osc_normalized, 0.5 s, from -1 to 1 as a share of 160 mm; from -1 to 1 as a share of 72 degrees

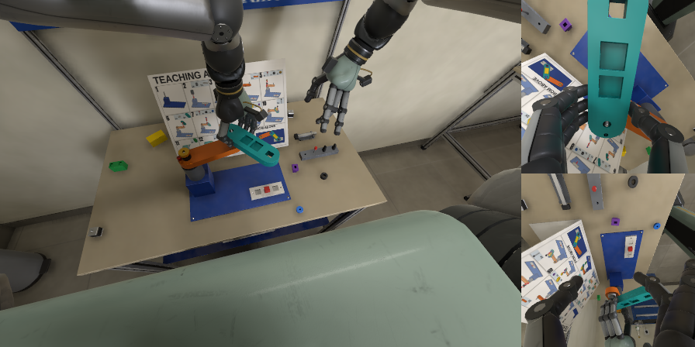R 514 -269 1114, 1 41 -91, -100 1 0, 75, tips 0 -47 145, 23 103 129, 0 46 147, -23 100 132. L 496 -33 1072, 0 -1 -100, -64 77 -1, 50, tips 0 35 144, 23 -33 147, 0 -33 147, -23 -33 147. Base. Camera 121 -17 1481, 49 -11 -86, -22 -98 0

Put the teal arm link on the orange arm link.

[0.000, 0.000, 0.000, 0.000, 0.000, 0.000, -0.21, 0.000, 0.000, 0.000, 0.000, 0.000, 0.000, 0.000, 0.000, 0.000, 0.000, 0.000, 0.000, 0.006, 0.003, -0.128, 0.000, 0.000, 0.000, 0.44, 0.000, 0.000, 0.000, 0.000, 0.000, 0.000, 0.000, 0.000, 0.000, 0.000, 0.000, 0.000, 0.000, 0.000, 0.000]
